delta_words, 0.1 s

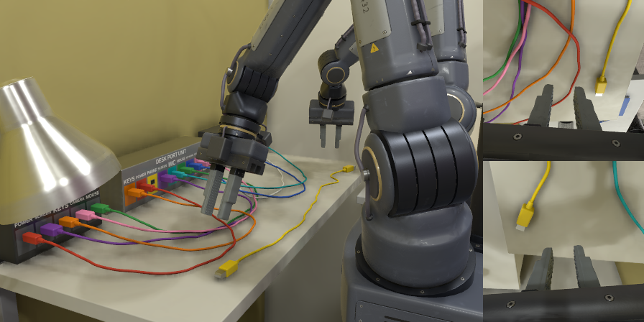R 237 272 1266, 8 91 42, -98 0 20, 25. L -42 273 748, -27 91 -33, 78 0 -63, 25. Base. Camera 345, 0 25 97, 100 0 0

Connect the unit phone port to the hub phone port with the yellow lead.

R right 25 down 10 near 16 cw 9 L right 12 down 10 near 37 ccw 9 B500500500
